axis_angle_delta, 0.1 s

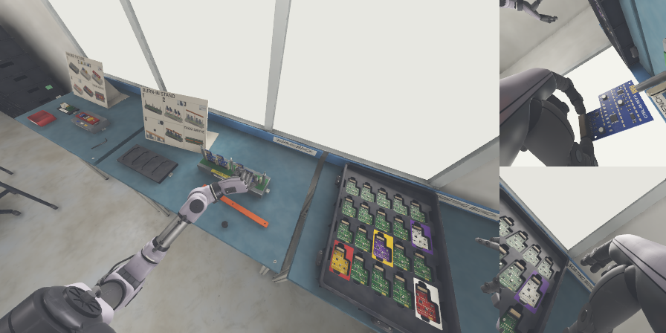R 594 -450 251, 30 -21 -93, 95 12 28, 96, tips 15 -12 123, 26 105 124, 5 106 125, -16 106 122, -40 102 103. L 554 250 184, 100 8 -1, -8 98 -17, 19, tips 15 -23 109, 23 -69 110, 5 -45 63, -12 -43 56, -28 -41 51. Base. Camera 223 38 744, 51 32 -80, 53 -85 0

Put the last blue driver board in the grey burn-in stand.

right position: 0.0 0.2 -0.1
left position: 0.0 0.2 0.0; rotation: 0.95 0.04 -0.32 0.1; gripper: 0.3; thumb: 0.3 -2.1 -0.8; index: -0.2 2.0 -1.1; middle: 0.0 0.0 0.0; ring: 0.0 0.0 0.0; little: 0.0 0.0 0.0
base: 0.1 -0.9 0.0
